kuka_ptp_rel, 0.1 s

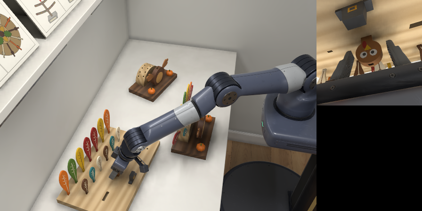R joints -35 89 17 -19 57 51, 710 375 60, 41 -5 -91, 13 99 0, 68. Torso joints 577. Base. Camera 377 1083 1096, 17 -72 -68, -97 -23 0

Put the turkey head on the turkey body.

GRIP(27.8)
